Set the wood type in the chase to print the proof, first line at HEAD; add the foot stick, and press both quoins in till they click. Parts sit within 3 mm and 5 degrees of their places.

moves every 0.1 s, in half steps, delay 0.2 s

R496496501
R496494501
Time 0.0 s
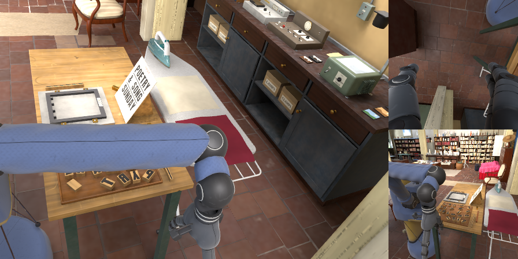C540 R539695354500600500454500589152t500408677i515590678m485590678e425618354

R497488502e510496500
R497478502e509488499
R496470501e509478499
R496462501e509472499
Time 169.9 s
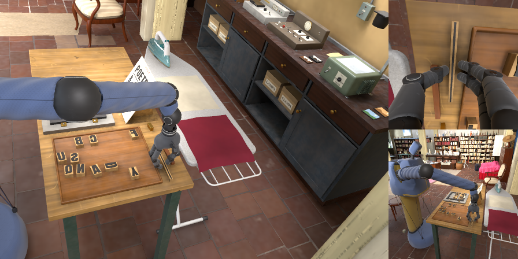C540 R517762492500600500408500460014t500481677i515518678m485518678e450630416

Rt500501500i500495500m500494500
Rt500503499i500498499m500498499
Rt500507497i500496498m500496498
Rt500511495i500495497m500495497
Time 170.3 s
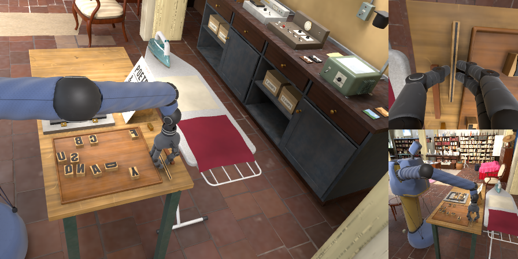C540 R517762492500600500408500460010t500482677i515515678m485515678e450630416

Ri500494497m500494497
R497492500t500511496i500493497m500493497
R497484500e503514498
R495470503i500493498e502514489
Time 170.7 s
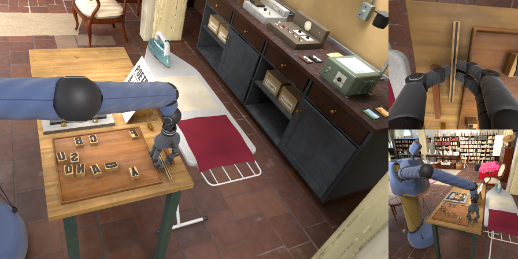C540 R517761492500600500408500460008t500484676i515515678m485515678e450630416

R491456504t500510496e501504494
R484444509e495486493
R473442514e493478497
R459448521e494476502
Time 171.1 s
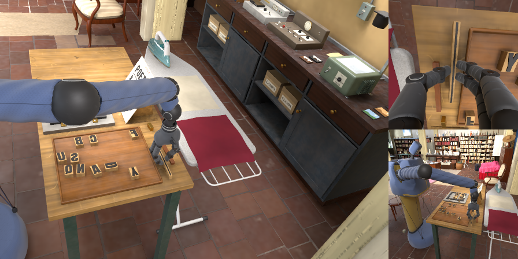C540 R515752493500600500408500460008t500484676i515515678m485515678e450629412

R445460526
R435474533501500502500
R423488539
R411496543
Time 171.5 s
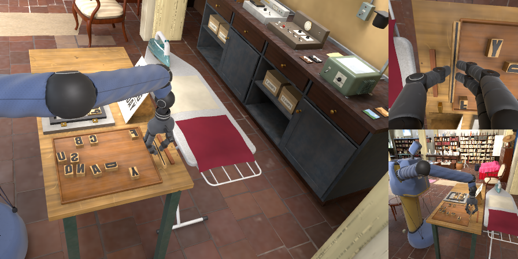C540 R505745498500600501408500460008t500484676i515515678m485515678e448623411

R396498551e501498512
R386496558e501496519
R378496563501500502500e500488527
R378498563e498484536
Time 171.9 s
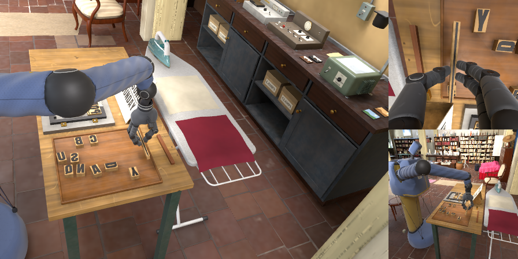C540 R482745511500600501408501460008t500484676i515515678m485515678e448622412

R375498563e500492542
R375498563e503502542
R377498562e504506551
R377498562501500502500e503506554
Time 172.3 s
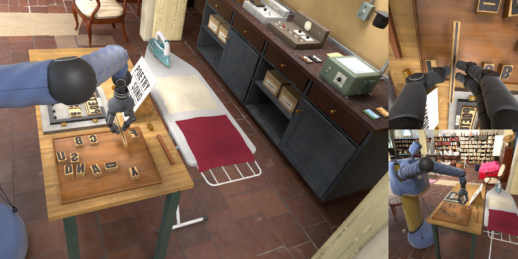C540 R459745523501600501408501460008t500484676i515515678m485515678e447619421

R375498563e500504563
R375498563e498502570
R377498564501500502500e497504573
R377498562e495506577
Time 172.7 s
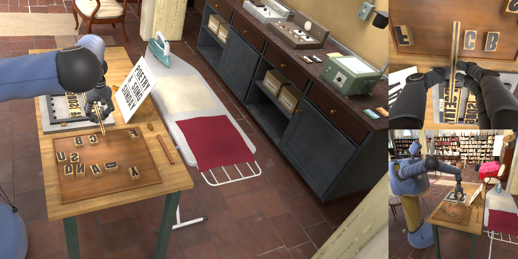C540 R430745538501600502408501460008t500484676i515515678m485515678e447618435

R382498558501500502500e490504580
R388498556e487506580
R399498551501498502500e487506572
R412498545e487508565
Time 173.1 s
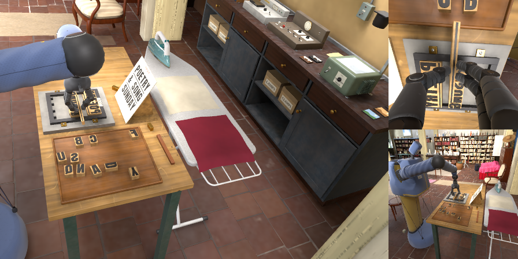C540 R408745550501600503408502461008t500484676i515515678m485515678e445618454

R424498538501500502500e487506558
R439502531e489508547
R450506526e492512537
R464512518e495516528
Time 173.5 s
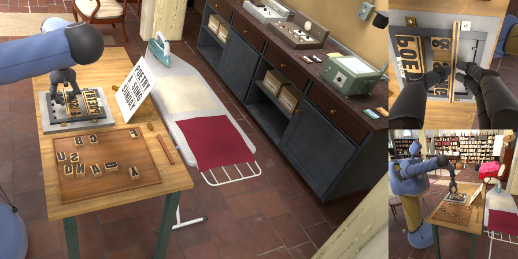C540 R392745558500600503408501460008t500484676i515515678m485515678e441619468

R476514512e498514518
R487510506
hold
R496498501
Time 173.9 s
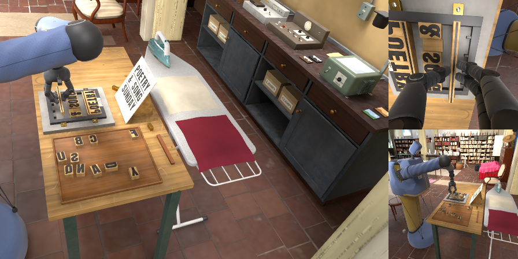C540 R387748561500600503408501460008t500484676i515515678m485515678e440621474

hold
hold
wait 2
R498500501
hold
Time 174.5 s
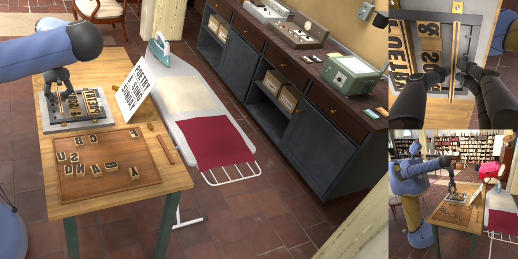C540 R386748561500600503408501460008t500484676i515515678m485515678e440621474

hold
hold
R501504502504498502500
R501510502509498506500
R502514499509498506500
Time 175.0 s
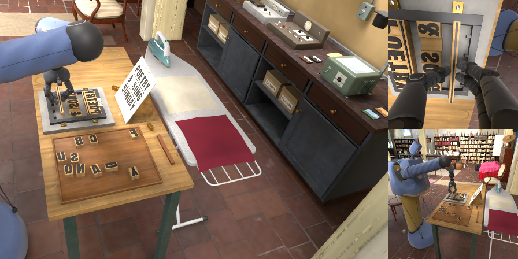C540 R387748561499600504408501460008t500484676i515515678m485515678e441622473

R500512497508500504500
R498508497
R498504497
R499502498
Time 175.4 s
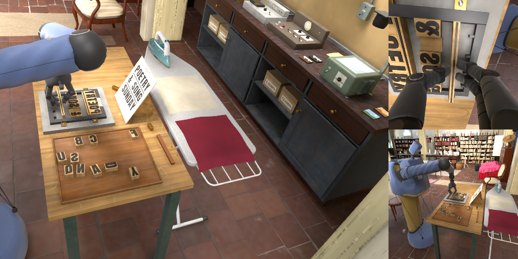C540 R387752561496599510409500459008t500484676i515515678m485515678e444627467

R500504497496500498500
R499506498493500497500
R498508501492500496500
R497510502492500496500
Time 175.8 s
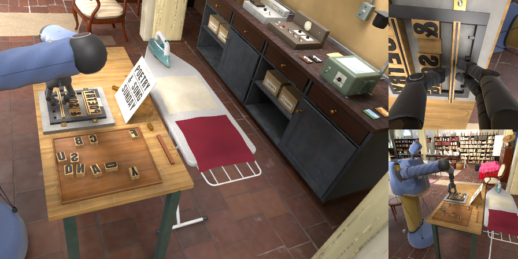C540 R388753560496600508409500459008t500484676i515515678m485515678e443627469

R497510502492500496500
R497508502492500496500
R497506502493500497500
hold
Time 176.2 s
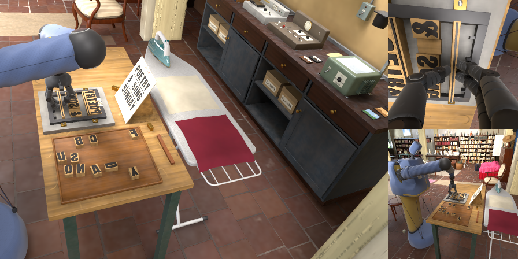C540 R387755561499600503409500459008t500484676i515515678m485515678e441626475

hold
hold
Rt500508497i500494498m500495499
R498500501t500503499i500498499m500498499
